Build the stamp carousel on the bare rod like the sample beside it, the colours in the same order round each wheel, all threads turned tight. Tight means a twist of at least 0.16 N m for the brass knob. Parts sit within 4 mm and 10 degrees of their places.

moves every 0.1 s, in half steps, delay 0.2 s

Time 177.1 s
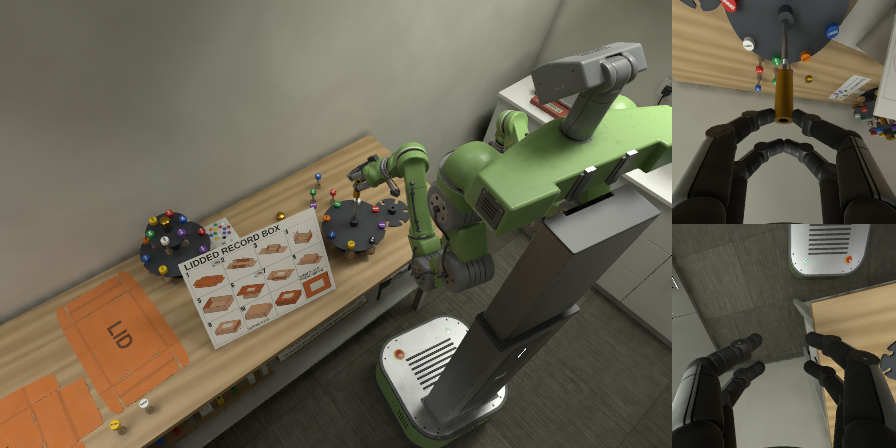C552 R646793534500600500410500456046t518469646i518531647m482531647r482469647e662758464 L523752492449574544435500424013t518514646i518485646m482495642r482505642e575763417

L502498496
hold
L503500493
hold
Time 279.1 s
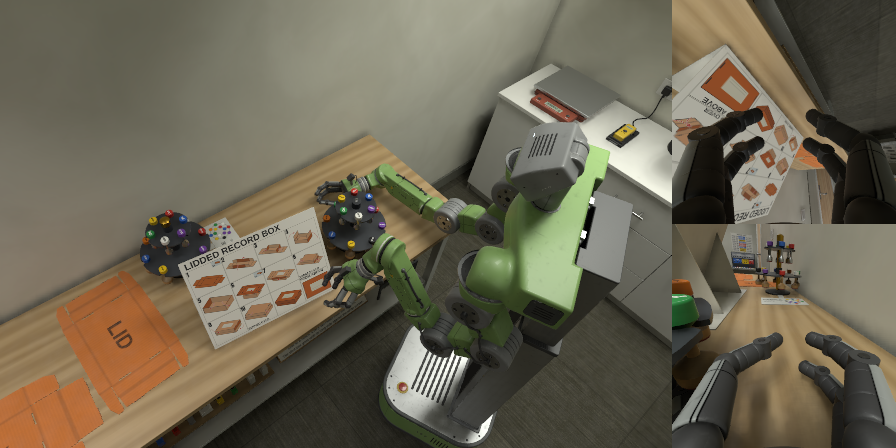C552 R497820525409518462460489591024t518492647i518531647m482525646r482397628e608799496 L506794415444583496508500400046t519531647i518469646m482469647r482531646e583797386

R487498517502498499500
R485498521501500497500
R484500524500504496500
R485500526
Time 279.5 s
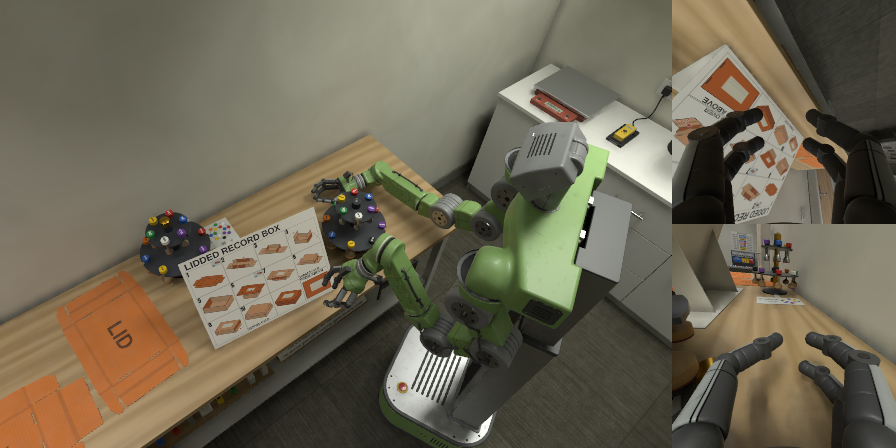C552 R494820529410519460458488590024t518492647i518531647m482525646r482397628e604796501 L506794415444583496508500400046t519531647i518469646m482469647r482531646e584797385

R486500527498506497500
R488498529500506496500
R488498529501506497500
R488498529501506497500
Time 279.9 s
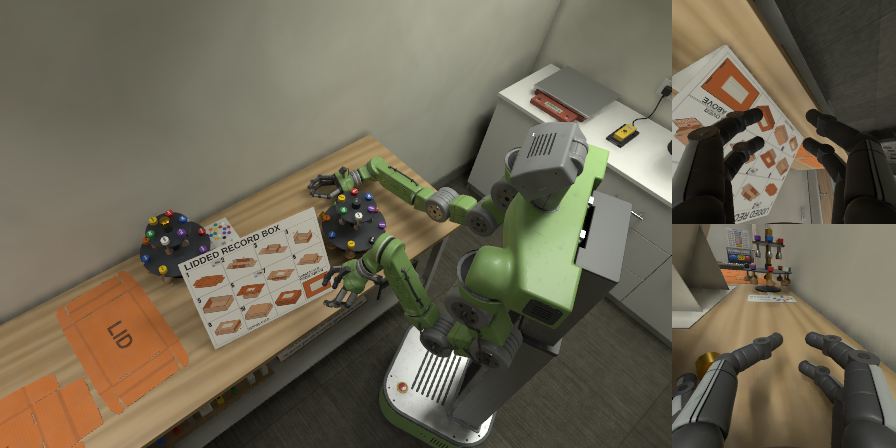C552 R490820534409520463460490591024t518492647i518531647m482525646r482397628e601794504 L506794415444583496508500400046t519531647i518469646m482469647r482531646e584797385

R491500527500508496500
R493500526500510496500
R495502522501510497500
R496500517501508497500
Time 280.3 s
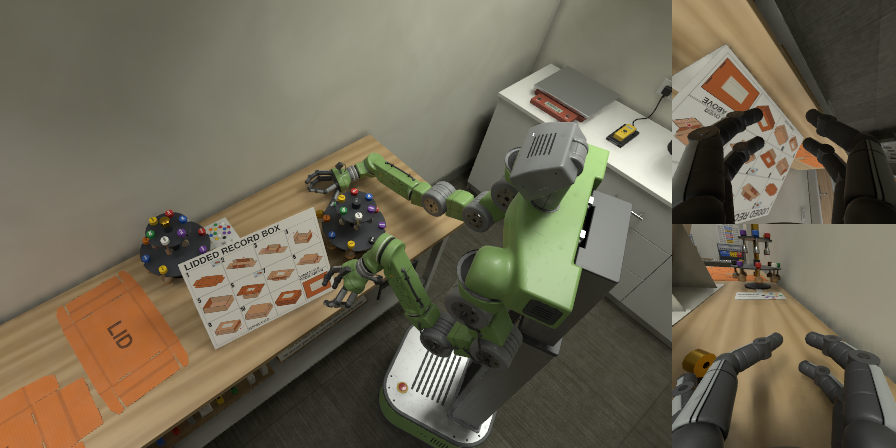C552 R488820541408523467465491593024t518492647i518531647m482525646r482397628e598791508 L506794415444583496508500400046t519531647i518469646m482469647r482531646e584797385

R499498513499506498500
R500498507
R501498502500502500500
hold
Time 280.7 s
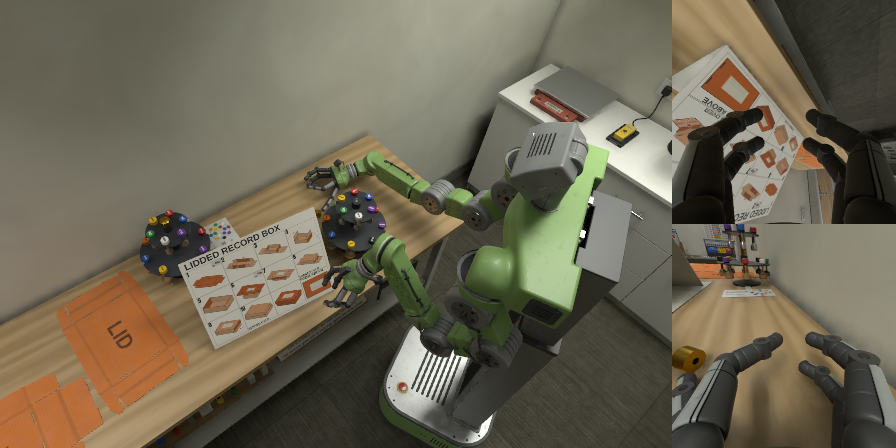C552 R487821545407524472469493595024t518492647i518531647m482525646r482397628e598790508 L506794415444583496508500400046t519531647i518469646m482469647r482531646e584797385

hold
hold
R510498494
R520498487499500503500
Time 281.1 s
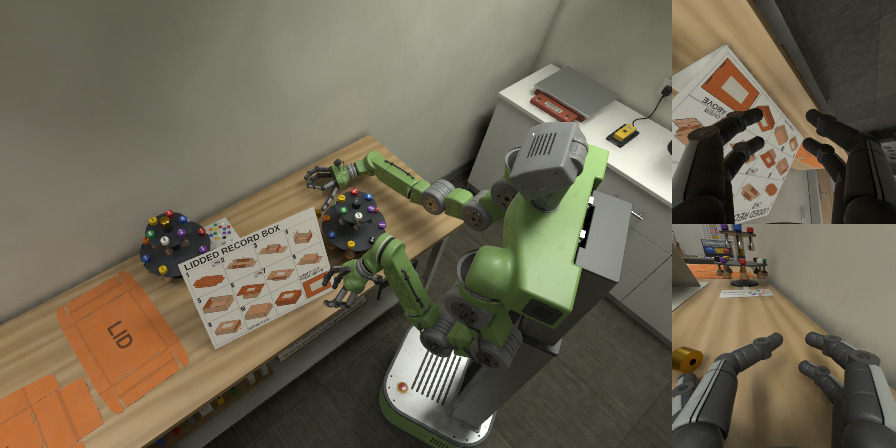C552 R487821545407524472470492595024t518492647i518531647m482525646r482397628e598790508 L506794415444583496508500400046t519531647i518469646m482469647r482531646e584797385

R527498476
R525496468500502504500
R514496463500504504500
R503496463499504503500
